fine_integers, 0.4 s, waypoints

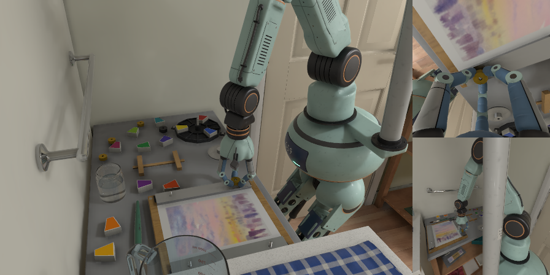R 332 145 860, -1 0 -100, 59 -81 -1, 19, tips 0 -19 147, 17 2 145, -13 11 145. Base. Camera 599 806 1425, -23 -83 -51, -96 26 0
33160,14483,85988,-29790,-9777,66,1926,0,-1903,14665,1684,227,14494,-1263,1119,14512,0,0,0

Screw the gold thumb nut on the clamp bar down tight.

33438,14291,86088,-29947,-9320,23,2519,0,1483,12467,-2316,-773,11494,1737,-1481,11712,-12,-21,-3
